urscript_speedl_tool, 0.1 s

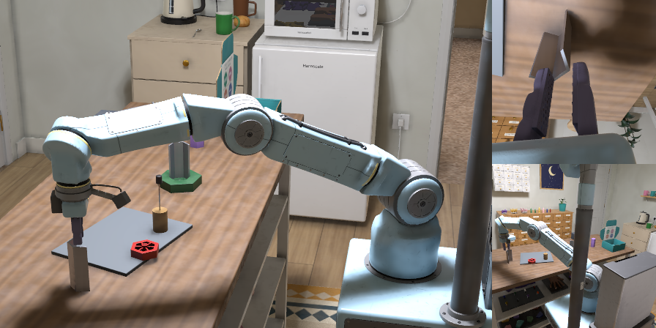R -318 715 1381, 0 100 0, 11 0 -99, 20. Base. Camera 1700, 0 38 93, 100 -1 0

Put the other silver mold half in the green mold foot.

speedl(in_tool([0.003, -0.005, 0.031, 0.00, 0.00, 0.00]), a=5)
rq_move(183)
set_base([0.000, 0.000, 0.00])
